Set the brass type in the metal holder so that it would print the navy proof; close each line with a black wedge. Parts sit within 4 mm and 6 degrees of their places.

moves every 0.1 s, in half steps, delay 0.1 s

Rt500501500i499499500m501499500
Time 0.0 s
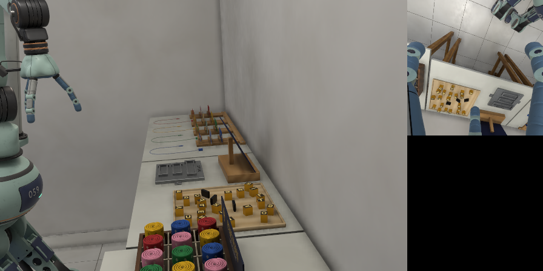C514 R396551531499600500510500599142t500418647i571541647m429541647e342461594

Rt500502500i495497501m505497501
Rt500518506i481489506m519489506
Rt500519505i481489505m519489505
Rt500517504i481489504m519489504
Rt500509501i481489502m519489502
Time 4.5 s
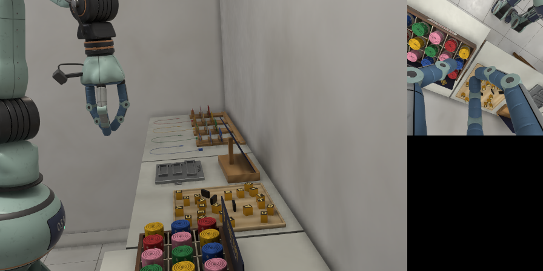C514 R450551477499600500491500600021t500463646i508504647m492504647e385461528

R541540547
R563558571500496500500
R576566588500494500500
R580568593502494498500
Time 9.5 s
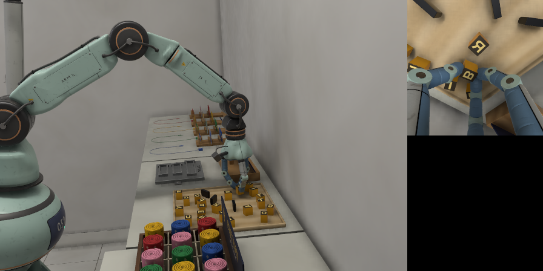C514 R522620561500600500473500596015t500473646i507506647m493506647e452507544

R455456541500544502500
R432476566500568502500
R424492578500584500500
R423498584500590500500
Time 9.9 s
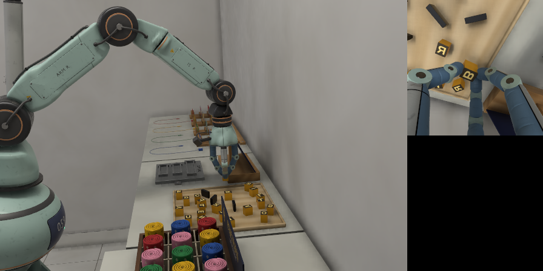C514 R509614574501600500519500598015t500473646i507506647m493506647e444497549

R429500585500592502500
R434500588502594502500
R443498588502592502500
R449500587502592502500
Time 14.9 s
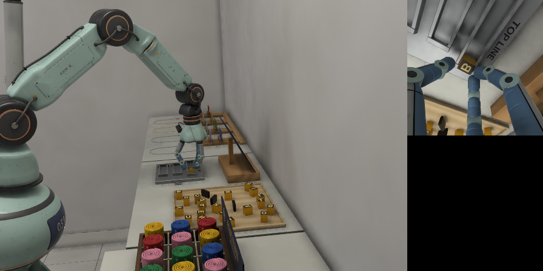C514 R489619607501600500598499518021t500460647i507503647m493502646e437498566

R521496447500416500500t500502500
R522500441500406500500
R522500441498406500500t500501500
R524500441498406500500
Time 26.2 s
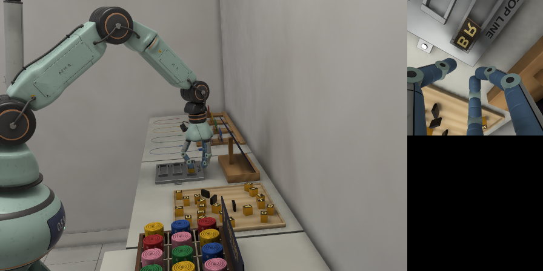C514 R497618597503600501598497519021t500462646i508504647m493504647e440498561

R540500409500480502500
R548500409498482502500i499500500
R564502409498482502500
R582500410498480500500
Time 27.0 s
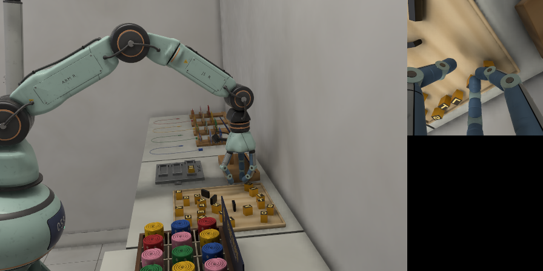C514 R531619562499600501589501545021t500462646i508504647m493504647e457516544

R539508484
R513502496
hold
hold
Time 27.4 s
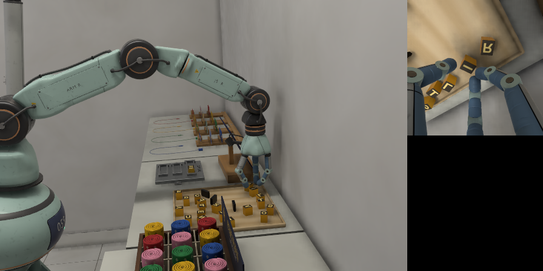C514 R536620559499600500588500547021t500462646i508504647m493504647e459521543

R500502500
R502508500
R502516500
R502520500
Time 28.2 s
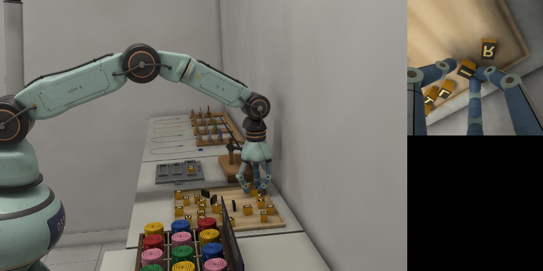C514 R537625559500600500589500546021t500462646i508504647m493504647e460524544

hold
R500500500
hold
Rt500509500
Rt500511500
hold
Rt500509500
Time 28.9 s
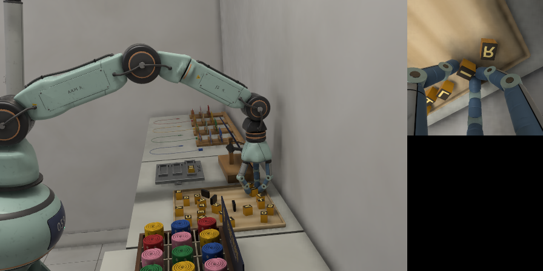C514 R537625559500600500589500546016t500469647i507505647m493504647e460524544

Rt500512499i499498499
Rt500514498i499497499m501498499
Rt500515496i498495498m502496498
Rt500514494i498492498m502493498
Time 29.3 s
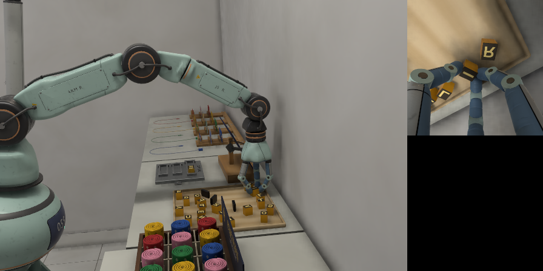C514 R537625559500600500589500546015t500473648i507507647m493507647e460524544

Rt500513492i497489496m502490496
Rt500510493i497486495m503487495
hold
hold
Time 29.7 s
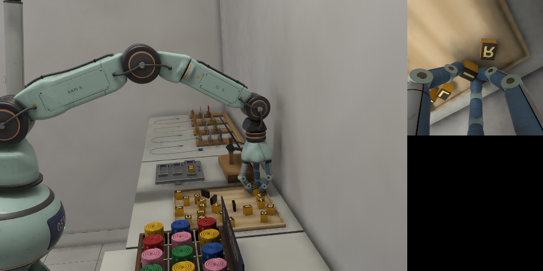C514 R537625559500600500589500546015t500472646i507505647m493504646e460524544

hold
R500486500
R496472501
R478458509500502500500
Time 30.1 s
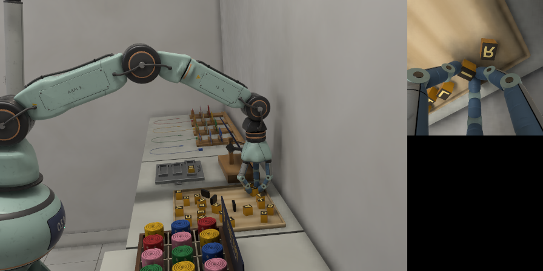C514 R537623559500600500589500546015t500470646i507503646m493503646e459522544

R454452521500506500500
R410464544500510500500
R369484565500512500500
R359496576500514502500
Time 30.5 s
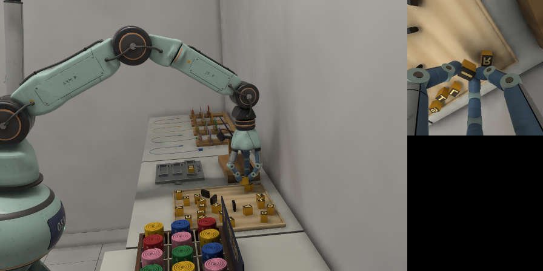C514 R523616566500600500591499542015t500470646i507503646m493503646e449504547

R369500581500516502500
R389500583502516502500
R405500585502516502500
R425500585502516502500
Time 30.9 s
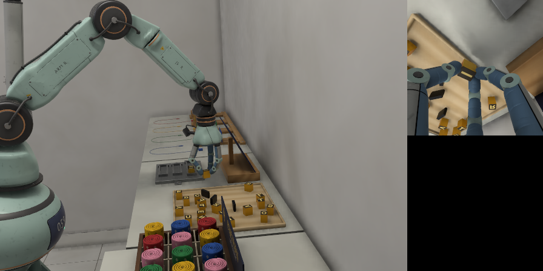C514 R494615586501600501596499530015t500470646i507503646m493503646e438493555

R443500588502516502500
R463500589502516502500
R480500592502516502500
R499500589502516502500
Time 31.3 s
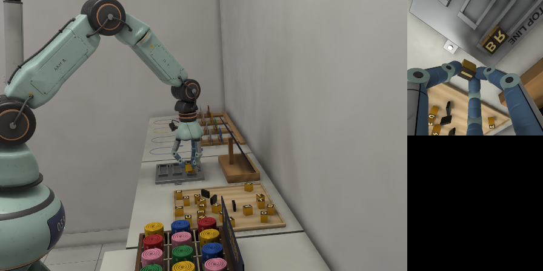C514 R485615606500600501598500518015t500470646i507503646m493503646e434494564

R511502581502514500500
R513502557502510500500
R510502534
R506502513500502500500
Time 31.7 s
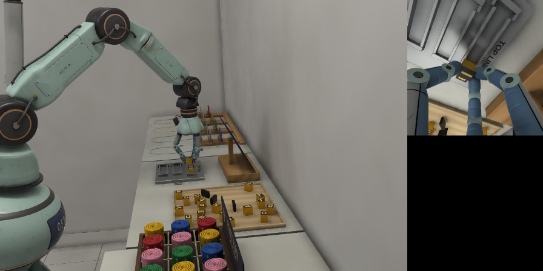C514 R487616618499600501599500510015t500470646i507503646m493503646e435500571

R501500504
hold
hold
R500510498
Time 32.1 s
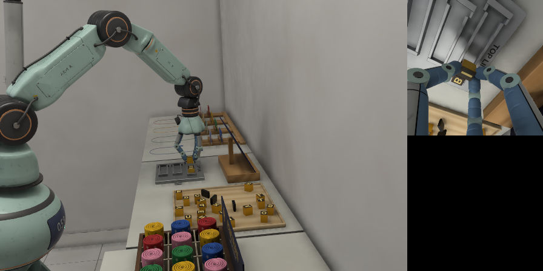C514 R487616619500600501600500510015t500470646i507503646m493503646e435500572

R502520498502498500500
R502524498
R502520500
R500518500
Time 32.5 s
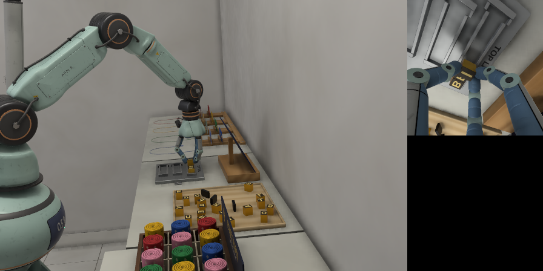C514 R487620619499600502599500511015t500470646i507503646m493503646e437503572

R500516500
R500512498
R500508498
R501506496
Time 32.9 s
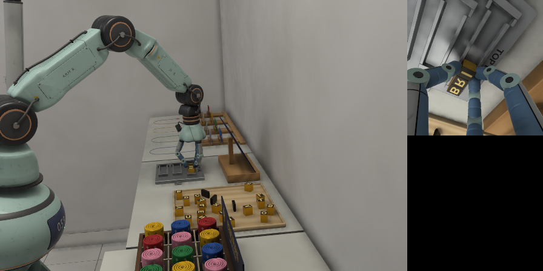C514 R487623619500600502599500511015t500470646i507503646m493503646e438504573

R501502496
R501500496
hold
hold
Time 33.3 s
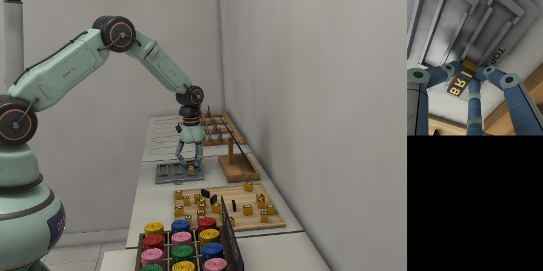C514 R487624618500600502599500511014t500470646i507503646m493503646e438504573

Rt500493500i499502500m500502501
Rt500488500i499503501m500503502
Rt500485500i498504501m500504502
Rt500493500i499502500m500504502
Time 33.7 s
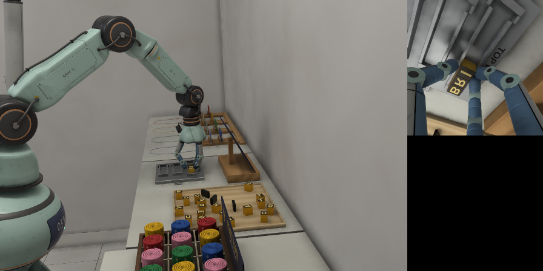C514 R487623618500600502599500511022t500460646i507505647m493504647e438504572

Rt500503500i499500499
Rt500507500i500499499m499503500
Rt500506500i499498499m499502500
Rm498502499
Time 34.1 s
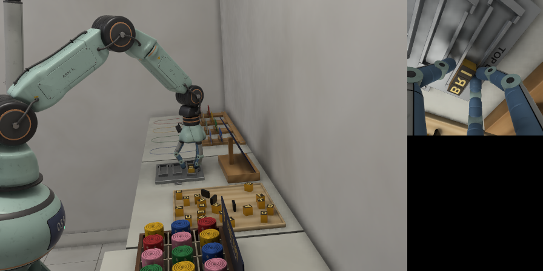C514 R487623618500600502599500511020t500463646i508505647m493505646e438504572

R500502500t500502500m498501500
Rm498500500
Rm499498500
Rm500497501
Ri499499500m502496501
R502502500i498499500m503497501
R506500501i499500500
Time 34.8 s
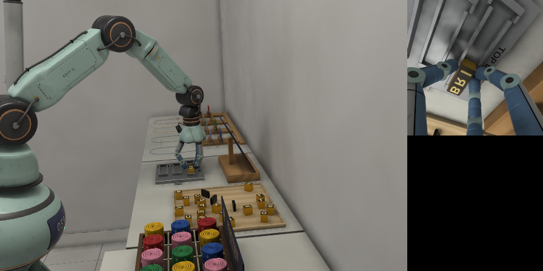C514 R488623618500600502599500511018t500465646i507504647m493503647e438504572

R506490501m503499500
R505478495m502502499
R515474470500498500500m501502499
R528478440500496500500i499500499m499502499
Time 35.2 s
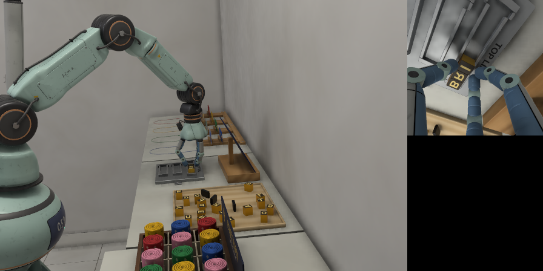C514 R490620615500600502599500511018t500465646i508504647m494503647e438502570

R542486408500494500500t500499500
R552494385498492500500t500498500
R555500379498492500500
R555502377498492500500
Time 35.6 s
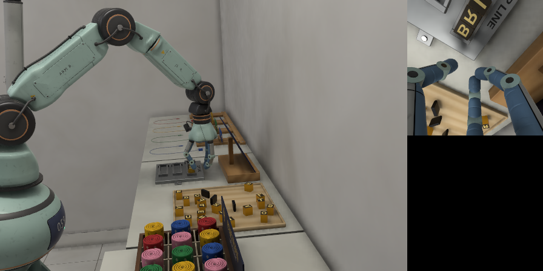C514 R500618593499600502599500516020t500463646i507504647m492504647e442499559

R557502376498492500500
R558500374498492500500
R558500374498492498500
R555500375498492498500
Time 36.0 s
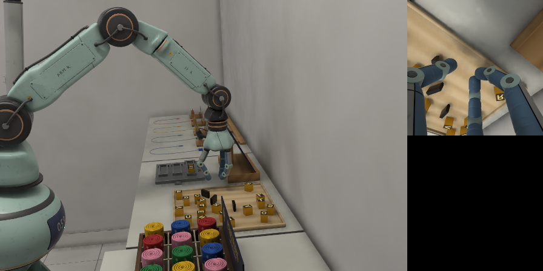C514 R512618566500600501597500522020t500463646i507504647m492504647e447500546

R556500373498490500500
R556500373498492500500
R555504379498492500500
R551506389498492500500
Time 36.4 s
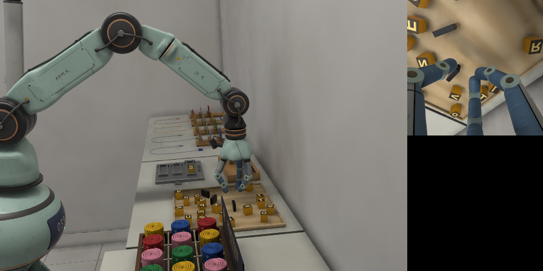C514 R524618539499600501596500529020t500463646i507504647m492504647e453506533

R535510423
R519510459498498498500
R509506483
hold
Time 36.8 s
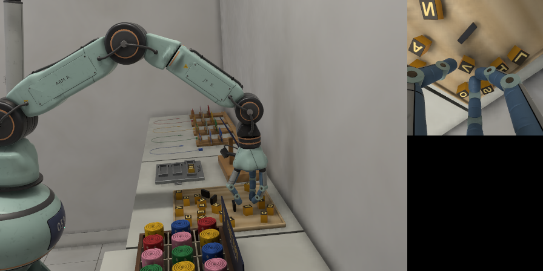C514 R530620527500600501595500531020t500463646i507504647m492504647e456510527

hold
hold
hold
R500508500500496500500
R500516500
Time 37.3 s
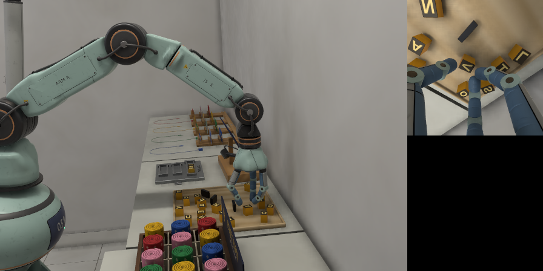C514 R530621527500600500595500532020t500463646i507504647m492504647e456511528

R500520500500496500500
R500520500
R498516500
R500510500
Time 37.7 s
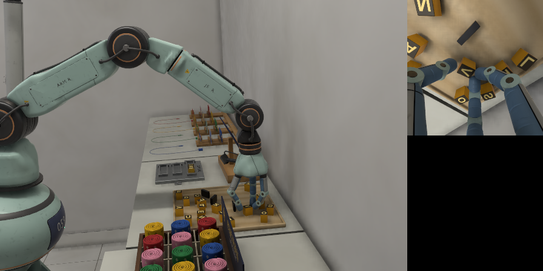C514 R529625527500600500594500534020t500463646i507504647m492504647e457513528

R500504500
R500502500
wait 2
Rt500511500
hold
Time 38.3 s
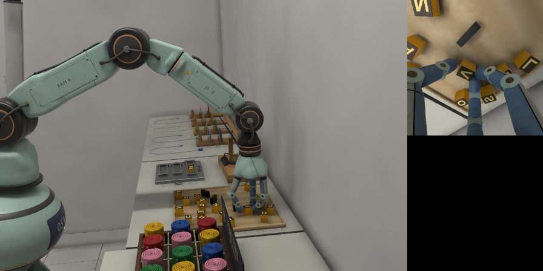C514 R529625527500600500594500534020t500463646i507504647m492504647e457513528

hold
Rt500509499
Rt500511498i499498500m502498499
Rt500513497i499496499m502497498
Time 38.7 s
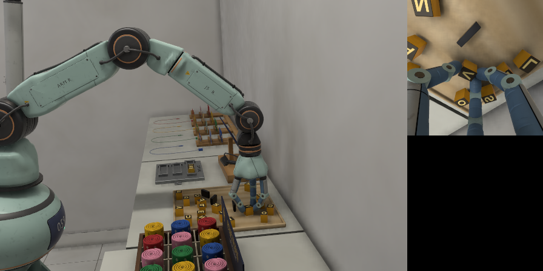C514 R529625527500600500594500534016t500471647i507506647m492506647e457513528

Rt500514496i499494499m503495498
Rt500514495i498491498m503492497
Rt500514494i498489497m503490496
hold
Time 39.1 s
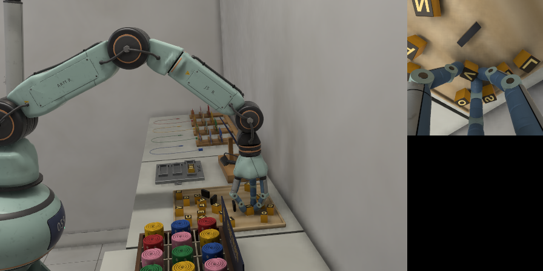C514 R529625527500600500594500534015t500473648i507506648m493507647e457513528

hold
R500488500
R500474502
R494458513500502500500
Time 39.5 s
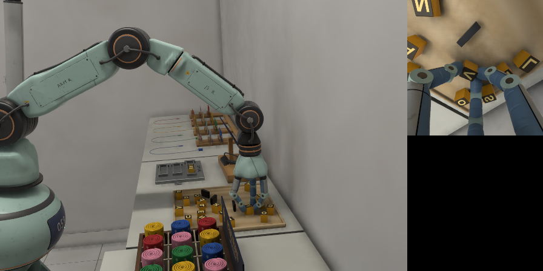C514 R530623527500600500594500534015t500473647i508506648m493506647e457512528

R485452530
R471464564500506500500
R457484598500508502500
R448496617500508502500
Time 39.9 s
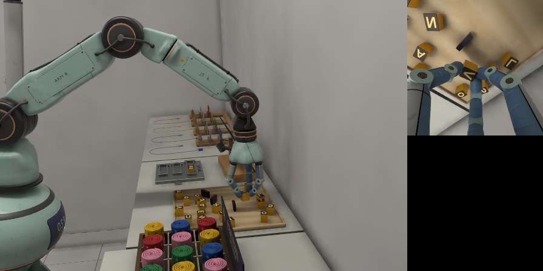C514 R525616537500600500595500531015t500473647i508506648m493506647e452504534

R445500621500510500500
R446500619502510500500
R445500623502510500500
R445500623502510502500
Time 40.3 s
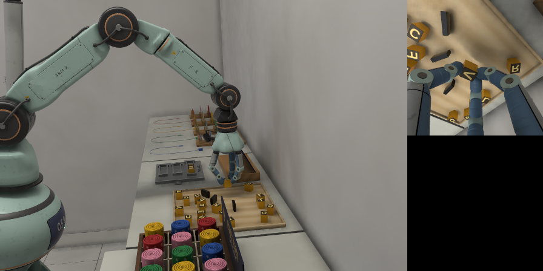C514 R513615563500600500597500524015t500473647i508506648m493506647e446499546

R445498625502510502500
R445498621502508500500
R443500622502508500500
R446500619502510500500
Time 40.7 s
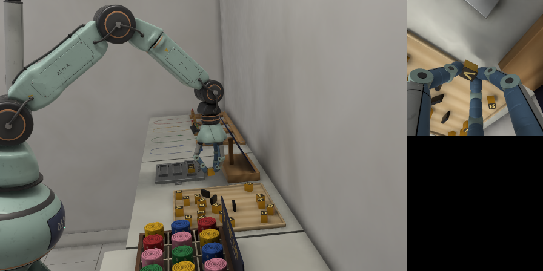C514 R501615589500600500598500517015t500473647i508506648m493506647e441498559

R445500621502510500500
R448500615502508502500
R452500604502508502500
R467500576502506500500
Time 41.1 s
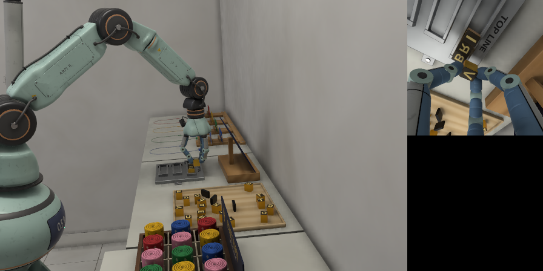C514 R489615618500600501600500509015t500473647i508506648m493506647e436501571

R481502541
R493502517
hold
hold
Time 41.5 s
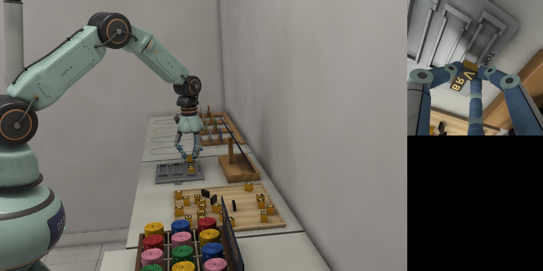C514 R486616623500600501600500508015t500473647i508506648m493506647e435502574

hold
R500510498502502500500
R503520496506502501500
R503522496
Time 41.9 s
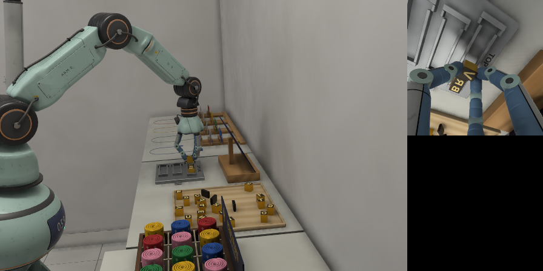C514 R486618623499600503600500507015t500473647i508506648m493506647e436503574

R502520498
R500518500
R500516500
R500512500
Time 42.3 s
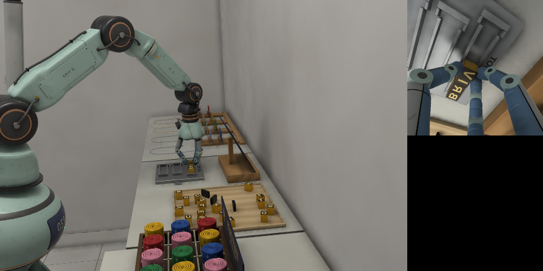C514 R486622623499600504600500508014t500473647i508506648m493506647e437505574

R500510500
R500506498
R499502496
R499502496t500501499i499498499m500497500
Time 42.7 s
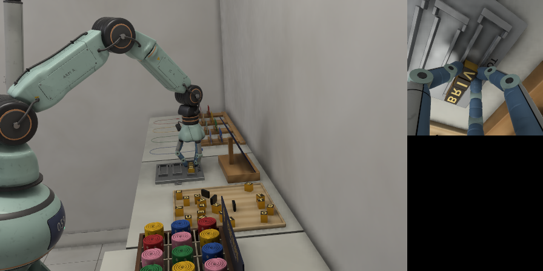C514 R486623623500600504600500508014t500473647i508505648m493506647e437505574

Rt500502498i498497497m500496500
Rt500504497i498495496m500494499
Rt500507496i497494496m499493499
Rt500494498i496494496m499492498
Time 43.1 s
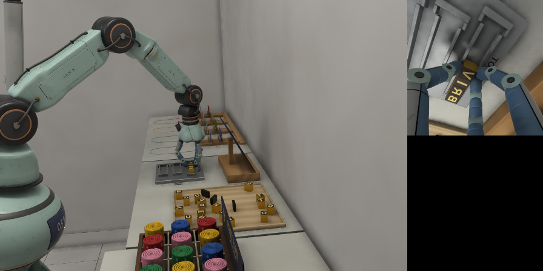C514 R487623622500600504600500508015t500471646i508505646m494505647e437505574

Rt500485499i495493497m498492499
Rt500481499i495493498
R496502497t500487501i495496500
Rt500500501i496498501m499496499
